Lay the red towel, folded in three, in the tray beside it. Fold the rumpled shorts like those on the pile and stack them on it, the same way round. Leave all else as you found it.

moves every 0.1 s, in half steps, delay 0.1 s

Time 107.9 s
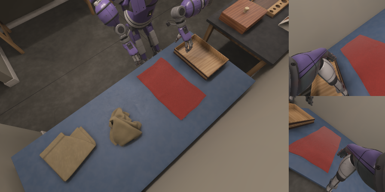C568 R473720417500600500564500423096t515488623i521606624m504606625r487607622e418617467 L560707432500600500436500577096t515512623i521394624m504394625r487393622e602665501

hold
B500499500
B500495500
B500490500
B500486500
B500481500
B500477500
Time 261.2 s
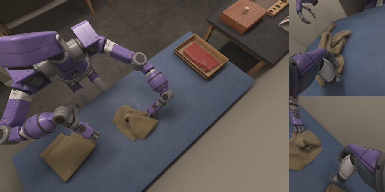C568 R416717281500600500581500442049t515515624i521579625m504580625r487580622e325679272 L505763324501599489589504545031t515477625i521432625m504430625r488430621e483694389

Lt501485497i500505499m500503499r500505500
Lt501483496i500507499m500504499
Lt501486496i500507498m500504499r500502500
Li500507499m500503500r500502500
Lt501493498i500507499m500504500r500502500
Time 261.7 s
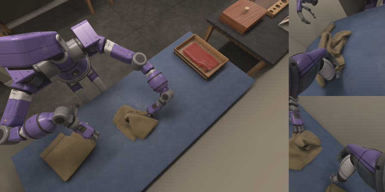C568 R416717281500600500581500442049t515515624i521579625m504580625r487580622e325679272 L505763324501599489589504545010t516460621i521436624m504434624r488435622e483694389

Lt501493498i500507498m500504499r500502500
Lt501491497i500509497m500505499r500503500
Lt501492497m500505499r500503500
Lt501490496i499509497m500505499
Lt502487494i499512496m500506498
Lt502482491i499514495m501507497r500502500
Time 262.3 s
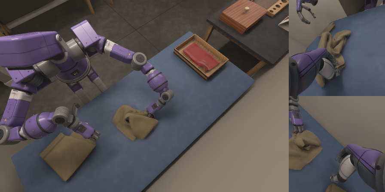C568 R416717281500600500581500442049t515515624i521579625m504580625r487580622e325679272 L505763324501599489589504545001t516454620i521439624m504438624r488440622e483694389

Lt503479489i499517494m501509497
Lt503478488i499518493
Lt503477488m500509497r500502500
Lt504477487i500519492m500510496
Lt504476487i500520492r500502500
hold
Lr500502499
Lm501510496
Li499521492
hold
Lt503476486r500502500
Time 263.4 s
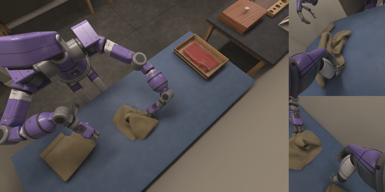C568 R416717281500600500581500442049t515515624i521579625m504580625r487580622e325679272 L505763324501599488589504545000t517454620i524441625m504440624r488442621e483694389

Lt503475486m500511496
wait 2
Lt503475486i495520492r500502500
Lm501511495
Li496521491
Lt505474485i499522490
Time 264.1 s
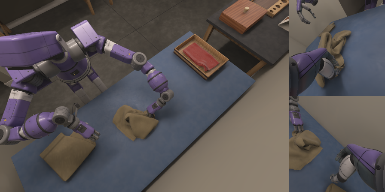C568 R416717281500600500581500442049t515515624i521579625m504580625r487580622e325679272 L505763324501599489589504545000t514453620i520440625m504441625r487444622e483694389

hold
hold
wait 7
L503502503
L505494506502498501500
L506478508504496501500
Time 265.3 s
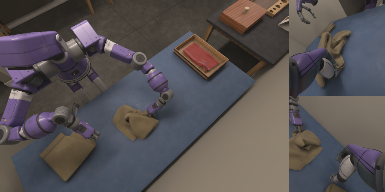C568 R417717281500600500581500442049t515515624i521579625m504580625r487580622e325679272 L505762325501599489589504545000t513453620i518440625m504440625r487444622e484694390

L506460508503494503500
L505444510503492503500
L504436514503492503500
L502430513503490505500e515464534
L500430508500490506500
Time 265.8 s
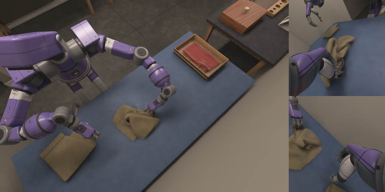C568 R417717281500600500581500442049t515515624i521579625m504580625r487580622e325679272 L506748328499600492585505552000t513453620i518440625m504440625r487444622e487687398

L498424508498492508500
L496426507498494508500
L494426506498492508500
L494428506498492508500
L496424507498492508500
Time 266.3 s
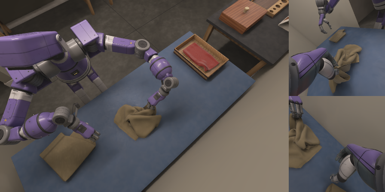C568 R417717281500600500581500442049t515515624i521579625m504580625r487580622e325679272 L505727329493599490581512558000t513453620i518440625m504440625r487444622e489680405

L494426506496492507500e507472519
L494428506496492507500e504470520
L494428506496492507500
L494426506497494510500
L494426506497494510500
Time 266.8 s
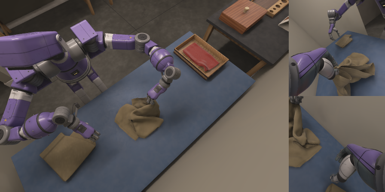C568 R417717281500600500581500442049t515515624i521579625m504580625r487580622e325679272 L503707331487598486575519563000t513453620i518440625m504440625r487445622e490673410

L492426506496492507500
L492426506496492507500
L493426508498492508500
L494430506498492508500e500472508
L492426506494492506500
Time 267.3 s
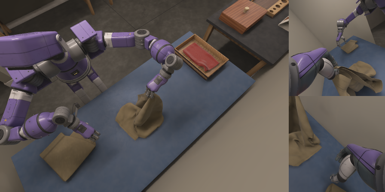C568 R417717281500600500581500442049t515515624i521579625m504580625r487580622e325679272 L501689333482597483570525567000t513453620i518440625m504440625r487445622e490669412

L490426505492494506500
L487426507492494506500
L488426505494494506500
L488428505494494505500
L487430502492492504500
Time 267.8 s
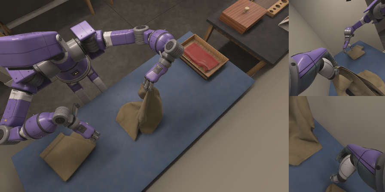C568 R417717281500600500581500442049t515515624i521579625m504580625r487580622e325679272 L498667334478594475563533570000t512453620i518440625m504440625r487445622e490662414

L484428504492492506500e498476508
L482426503494494506500e497474503
L483428501494494506500e497476495
L483426501492494506500e497478495
L481426500492494506500e494476498
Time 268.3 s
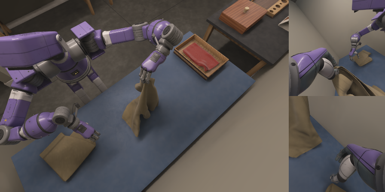C568 R417717281500600500581500442049t515515624i521579625m504580625r487580622e325678272 L493647334475591467557541571000t512453620i518440625m504440625r487445622e489656414

L481428500492492506500
L479428500492492506500
L479426500492494504500
L480430498492494504500
L480434498494494506500
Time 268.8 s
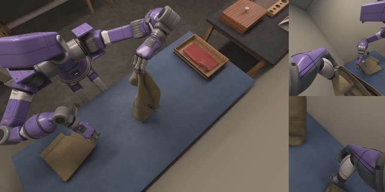C568 R417717281500600500581500442049t515515624i521579625m504580625r487580622e325679272 L488630334473588461551548572000t512453620i518440625m504440625r487445622e488650413

L483444501494494505500
L485456500495496503500
L490468499
L494480500497498501500e497488503
hold
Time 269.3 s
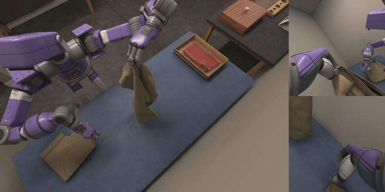C568 R417717281500600500581500442049t515515624i521579625m504580625r487580622e325679272 L484617333472585456546552572000t512453620i518440625m504440625r487445622e486645410

hold
hold
L501498498
hold
hold
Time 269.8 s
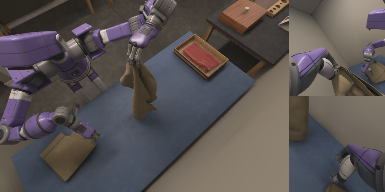C568 R417717281500600500581500442049t515515624i521579625m504580625r487580622e325678272 L484617333472585456546553572000t512453620i518440625m504440625r487445622e486644411

L499498502
hold
hold
hold
hold
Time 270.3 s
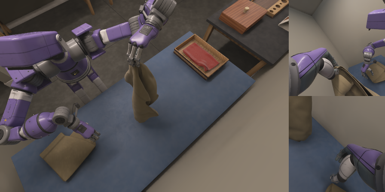C568 R417717281500600500581500442049t515515624i521579625m504580625r487580622e325678272 L484617334472585456546553572000t512453620i518440625m504440625r487445622e486644411

hold
hold
hold
hold
hold
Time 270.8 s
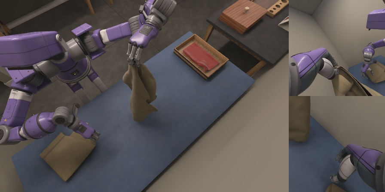C568 R417717281500600500581500442049t515515624i521579625m504580625r487580622e325678272 L484617334472585456546553572000t512453620i518440625m504440625r487445622e486644411

hold
hold
hold
hold
hold
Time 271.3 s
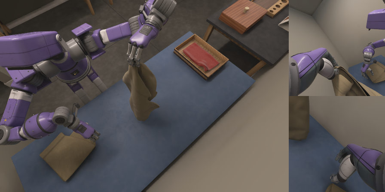C568 R417717281500600500581500442049t515515624i521579625m504580625r487580622e325678272 L484617334472585456546553572000t512453620i518440625m504440625r487445622e486644411

hold
hold
hold
hold
hold
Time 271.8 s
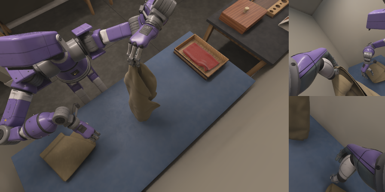C568 R417717281500600500581500442049t515515624i521579625m504580625r487580622e325678272 L484617334472585456546553572000t512453620i518440625m504440625r487445622e486644411

hold
hold
hold
hold
hold
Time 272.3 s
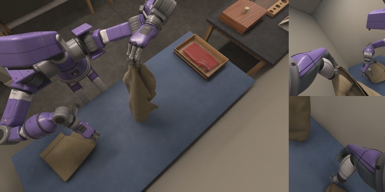C568 R417717281500600500581500442049t515515624i521579625m504580625r487580622e325678272 L484617334472585456546553572000t512453620i518440625m504440625r487445622e486644411

hold
hold
hold
hold
hold
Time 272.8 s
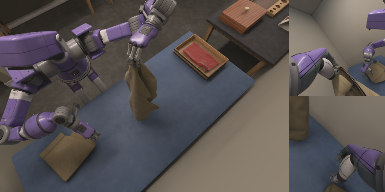C568 R417717281500600500581500442049t515515624i521579625m504580625r487580622e325678272 L484617334472585456546553572000t512453620i518440625m504440625r487445622e486644411

hold
hold
hold
hold
hold
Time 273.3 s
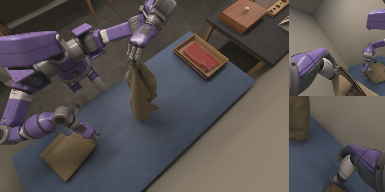C568 R417717281500600500581500442049t515515624i521579625m504580625r487580622e325678272 L484617334472585456546553572000t512453620i518440625m504440625r487445622e486644411

hold
hold
hold
hold
hold
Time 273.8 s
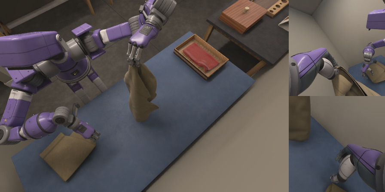C568 R417717281500600500581500442049t515515624i521579625m504580625r487580622e325678272 L484617334472585456546553572000t512453620i518440625m504440625r487445622e486644411

hold
hold
hold
hold
hold
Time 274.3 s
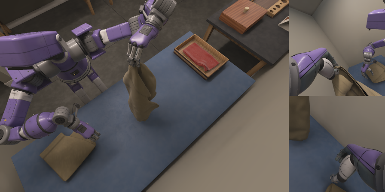C568 R417717281500600500581500442049t515515624i521579625m504580625r487580622e325678272 L484617334472585456546553572000t512453620i518440625m504440625r487445622e486644411

hold
hold
hold
hold
hold
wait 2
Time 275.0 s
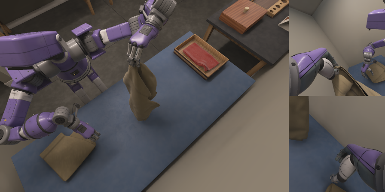C568 R417717281500600500581500442049t515515624i521579625m504580625r487580622e325678272 L484617334472585456546553572000t512453620i518440625m504440625r487445622e486644411

hold
hold
hold
hold
hold
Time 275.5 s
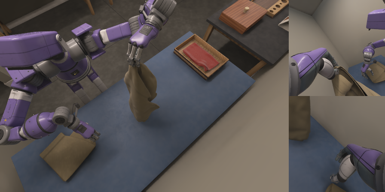C568 R417717281500600500581500442049t515515624i521579625m504580625r487580622e325678272 L484617334472585456546553572000t512453620i518440625m504440625r487445622e486644411

hold
hold
hold
hold
hold
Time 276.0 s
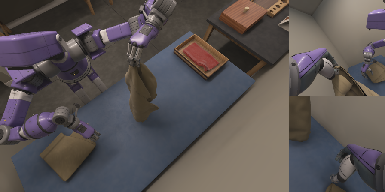C568 R417717281500600500581500442049t515515624i521579625m504580625r487580622e325678272 L484617334472585456546553572000t512453620i518440625m504440625r487445622e486644411

hold
hold
hold
hold
hold
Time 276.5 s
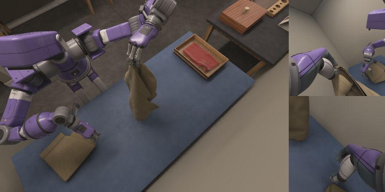C568 R417717281500600500581500442049t515515624i521579625m504580625r487580622e325678272 L484617334472585456546553572000t512453620i518440625m504440625r487445622e486644411

hold
hold
hold
hold
hold
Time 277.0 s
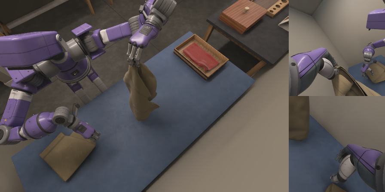C568 R417717281500600500581500442049t515515624i521579625m504580625r487580622e325678272 L484617334472585456546553572000t512453620i518440625m504440625r487445622e486644411

hold
hold
hold
hold
hold
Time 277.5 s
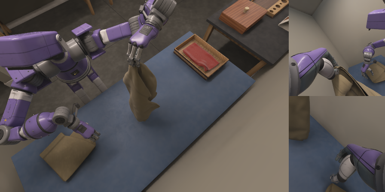C568 R417717281500600500581500442049t515515624i521579625m504580625r487580622e325678272 L484617334472585456546553572000t512453620i518440625m504440625r487445622e486644411

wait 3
R501498496501502498500 L501498498500498500500
R502496492501502496500t500499500i500501500m500501500r500501500 L501496496497494501500
R504494487502504492500 L502496492497490501500
R506492481504508489500t500498500i500502500r500502500 L504494489496486501500
R508488475503510484500 L505492483496482499500
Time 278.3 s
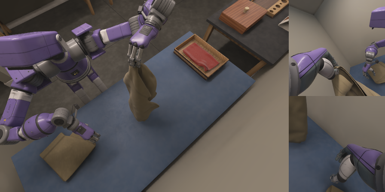C568 R418715279506600501579496439051t515514624i521580625m504580625r487581622e323679272 L485616332474584452540554574000t512453620i518440625m504440625r487445622e486645412

R509484469504512480500t500498500i500502500m500501500 L506492481496476501500
R511482470504512480500 L505492478494474500500
R513482473504512480500t500498500m500502500r500502500 L505494478494474500500
R513480473505514478500i500501500 L505494476494474500500
R510482474505514478500i500502500m500502500 L505494476494474500500
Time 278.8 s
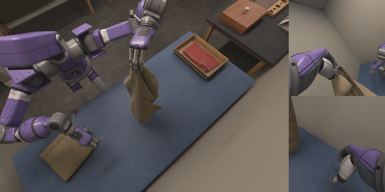C568 R421711271523597503571486431055t515512624i521582625m504582625r487583622e319680273 L487615326485582445524557578000t512453620i518440625m504440625r487445622e486645415

R509482478506512479500t500499500 L503494476494474500500
R510480480505512478500t500498500m500502500r500502500 L501494475494474500500e496494513
R510480482505514478500 L501496475494474500500e494488513
R509478484505514478500t500498500i500502500m500502500 L501496475494474500500e495492509
R506480487505512478500 L501496475494474500500
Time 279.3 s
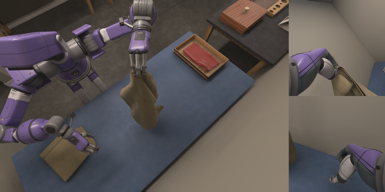C568 R425705265544590503556476421060t515509624i521584625m504584625r487585622e316682274 L488614318500579438502562579000t512453620i518440625m504440626r487445622e485644418

R505478489505512478500t500498500r500502500 L500498473494474500500t508475486
R503480490506514479500m500501500 L498500472494474500500
R502480492505514478500t500498500i500502500m500502500 L498498474494474500500
R502480494505512478500e492500504 L498498474496474501500r500501500
R501478498505512478500r500502500e491502503 L498498472496472501500
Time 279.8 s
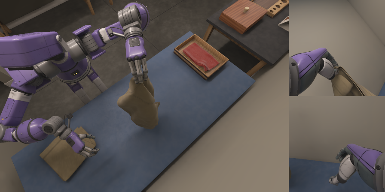C568 R427699263561579501540470414065t515507624i521587625m504587625r487587622e313684276 L488613310515575436483566573000t512453620i518440625m504440626r487445622e485640417

R498476499505514478500t500499500 L498500472494472498500
R497480501506514479500t500498500i500502500m500502500 L498500474497474497500
R498478506506512479500 L496500472497474497500m500512494
R500476506504512480500t500498500r500501500 L495502469497474497500
R502476507505514478500 L493502469497474495500
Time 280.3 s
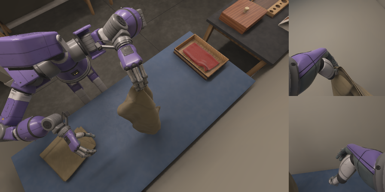C568 R427692263574567496525467409068t515505624i521589625m504589625r487589622e312686276 L488614303531573439468568566000t511452620i518440625m504440626r487446622e483637411

R501476509505514478500t500498500i500502500m500502500r500502500 L492502470497474495500e493488454
R502476513505512478500 L492504470497472497500
R503474511505512478500r500502500 L493506469497474497500
R504474516506514479500t500499500 L491506468497474497500
R503474518506514481500t500498500i499502500m500502500r500502500 L491506468497474497500
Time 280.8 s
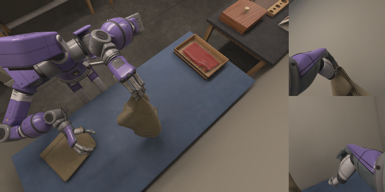C568 R428684266586549488504469405072t515503624i522590625m504590625r487591622e316692277 L487615294548570447454571553000t511452620i518440625m503440626r487446622e479631396

R502474520505512478500 L490506465497474495500
R502474520505512478500e531516501 L490508465497474495500i502522491
R503472524505514478500t500499500i500501500r500501499e538516499 L490510465497472497500
R502472526505514478500t500498500i500501500m500502500r500502499 L489508467497472497500
R502474528506512481500 L487510467497474497500t508474485i500522490m502512494
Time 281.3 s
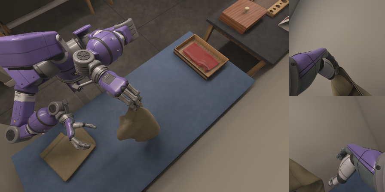C568 R429676272592532478487474404076t515501624i521593625m504593625r487593621e326697277 L485617286562567460444574537000t512453620i520441625m503440625r487446622e472627380

R502472528506512481500i500501500 L487510467497476495500
R501476523503510484500 L490508472497480495500m501512494
R500482519502508486500 L492506479499484497500t504474485i492517492m500512495r500501500
R502488515503506490500 L493504487498488499500
R501492511502504494500 L494502492499492497500
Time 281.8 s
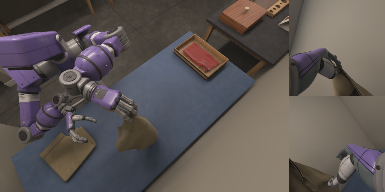C568 R429670277594520472476479405079t515500624i521594625m504594625r487594621e335701277 L482619279570565469441576526000t515451620i526444625m504442625r487447622e464626369

Li494519491r500501500
R499498502 Lt506474485i495520491m501512494
L500498500m501513494
hold
hold
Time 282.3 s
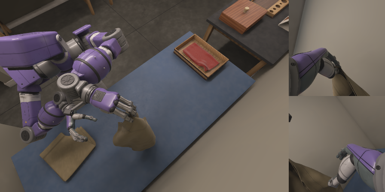C568 R429669278594518470474480406079t515500624i521594625m504594625r487594621e338702278 L482619279571564471441577524000t513450620i523444625m503441626r487448622e463626367

Li497521490r500501500
hold
hold
hold
Li500522490
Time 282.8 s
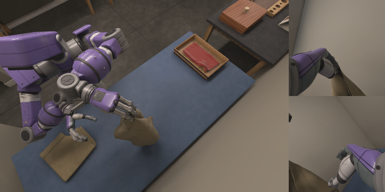C568 R429669278594518470474480405079t515500624i521594625m504594625r487594621e338702278 L482619279571564471441577525000t509450620i519443625m503440627r487448622e463626367

hold
hold
hold
hold
hold
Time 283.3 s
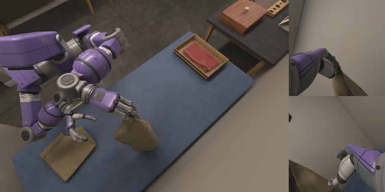C568 R429669278594518470474480405079t515500624i521594625m504594625r487594621e338702278 L482619279571564471441577525000t511450620i522444625m503440627r487448622e463626367

hold
hold
hold
hold
hold
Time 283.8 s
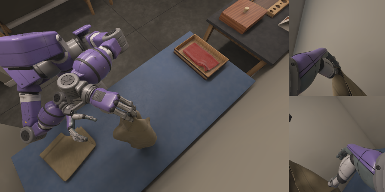C568 R429669278594518470474480405079t515500624i521594625m504594625r487594621e338702278 L482619279571564471441577525000t511450620i522444625m503440627r487448622e463626367

hold
hold
hold
hold
hold
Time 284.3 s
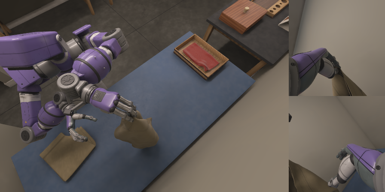C568 R429669278594518470474480405079t515500624i521594625m504594625r487594621e338702278 L482619279571564471441577525000t511450620i522444625m503440627r487448622e463626367

hold
hold
hold
hold
hold
